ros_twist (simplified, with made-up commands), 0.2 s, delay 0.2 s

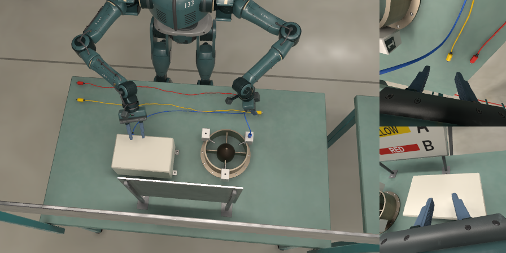R 663 -115 208, 70 17 -70, 23 -97 0, 40. L 445 389 118, 1 39 -92, -100 -5 -3, 56. Base. Camera 1149 202 1691, -35 -6 -94, -10 99 -3

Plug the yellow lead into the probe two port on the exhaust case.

right_twist: {linear: {x: 0.000, y: 0.000, z: 0.000}, angular: {x: 0.00, y: 0.00, z: 0.00}}
right_gripper: {position: 0.040}
left_twist: {linear: {x: -0.030, y: -0.026, z: -0.041}, angular: {x: 0.40, y: 0.08, z: -0.06}}
left_gripper: {position: 0.056}
cmd_vel: {linear: {x: 0.000, y: 0.000}, angular: {z: 0.00}}
